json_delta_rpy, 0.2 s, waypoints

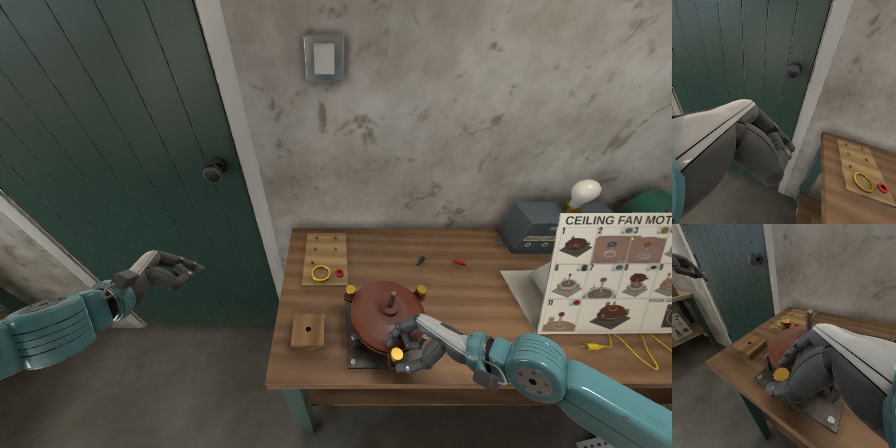R 333 -120 101, -17 68 -71, 97 25 0, 19, tips 15 23 125, 15 71 126, 6 43 74. L 461 285 200, 44 -63 -64, -82 -57 0, 0, tips 21 -44 80, 18 -48 124, 6 -44 74. Base. Head 0 43. Camera 137 0 630, 73 0 -68, 0 -100 0

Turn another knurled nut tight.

{"right": {"position": {"x": 2.2, "y": -3.1, "z": -1.0}, "rotation": {"roll": 0.0, "pitch": 0.0, "yaw": 15.0}, "grip": 0.19, "thumb": {"thumb_x": 0.0, "thumb_y": 0.1, "thumb_z": 0.0}, "index": {"index_x": -0.3, "index_y": -0.6, "index_z": 0.2}, "middle": {"middle_x": 0.0, "middle_y": 0.1, "middle_z": 0.2}}, "left": {"position": {"x": -0.3, "y": -0.3, "z": 0.2}, "thumb": {"thumb_x": 0.5, "thumb_y": -0.5, "thumb_z": 0.2}, "index": {"index_x": 0.0, "index_y": -0.1, "index_z": 0.0}, "middle": {"middle_x": 0.0, "middle_y": 0.3, "middle_z": 0.0}}, "base": {"forward": -0.2, "left": -0.1, "turn_left": 0.0}, "head": {"pan": -0.1, "tilt": -0.1}}
